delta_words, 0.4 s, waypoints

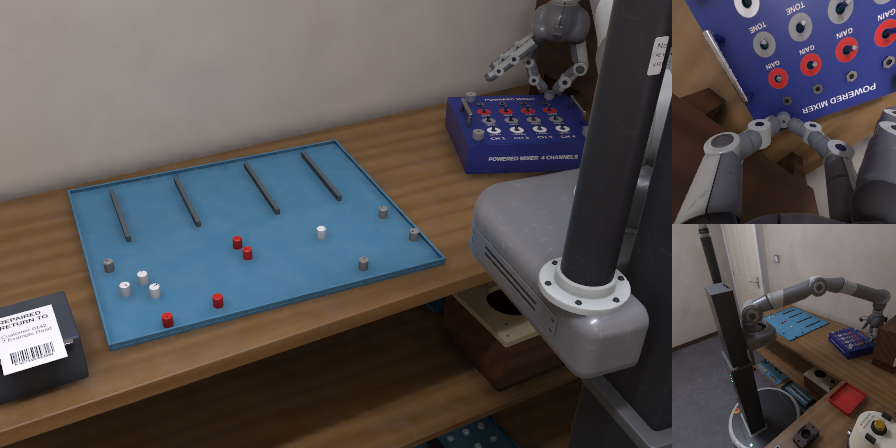R 456 647 1537, 0 100 0, -93 0 36, 9, tips 0 -17 175, 30 124 158, 0 15 178, -30 125 157. Base. Camera 1549, 0 55 84, 100 0 0

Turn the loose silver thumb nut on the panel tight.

R down 4 near 1 cw 47 open 1t500500500i500501499m500500500r500501500 B500500500
